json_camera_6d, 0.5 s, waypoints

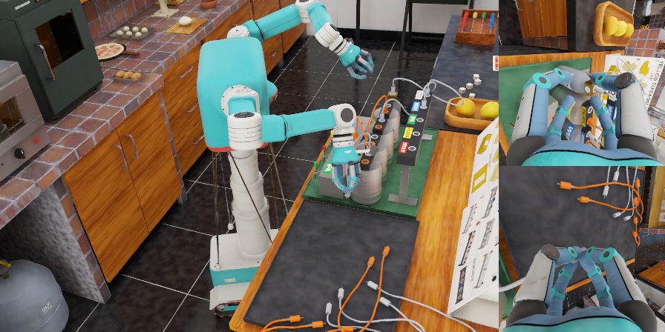R 288 67 1468, 11 99 6, -95 12 -27, 2, tips 0 -10 121, 2 0 117, 0 6 118, -17 0 124. L 454 -366 1931, 77 58 28, 60 -80 2, 36, tips 0 25 123, 25 0 123, 0 -25 123, -25 0 123. Base. Camera 1138, -11 -80 -59
{"right": {"position": [0.288, 0.067, 1.468], "rotation": [0.277, 0.025, -0.960, -0.954, 0.124, -0.272], "gripper": 0.002, "thumb": [0.000, -0.010, 0.121], "index": [0.002, 0.000, 0.117], "middle": [0.000, 0.006, 0.118], "ring": [-0.017, 0.000, 0.124]}, "left": {"position": [0.454, -0.366, 1.931], "rotation": [-0.232, -0.152, 0.961, 0.598, -0.801, 0.018], "gripper": 0.036, "thumb": [0.000, 0.025, 0.123], "index": [0.025, 0.000, 0.123], "middle": [0.000, -0.025, 0.123], "ring": [-0.025, 0.000, 0.123]}, "base": [0.000, 0.000, 0.000]}

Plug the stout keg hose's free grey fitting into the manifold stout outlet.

{"right": {"position": [0.340, -0.015, 1.467], "rotation": [-0.164, 0.185, -0.969, -0.917, 0.333, 0.219], "gripper": 0.000, "thumb": [-0.001, 0.019, 0.096], "index": [-0.028, 0.000, 0.082], "middle": [0.000, -0.029, 0.081], "ring": [0.029, 0.001, 0.073]}, "left": {"position": [0.453, -0.366, 1.931], "rotation": [-0.232, -0.152, 0.961, 0.598, -0.801, 0.018], "gripper": 0.036, "thumb": [0.000, 0.024, 0.123], "index": [0.025, 0.000, 0.123], "middle": [0.000, -0.025, 0.123], "ring": [-0.025, 0.000, 0.123]}, "base": [-0.001, 0.000, 0.001]}
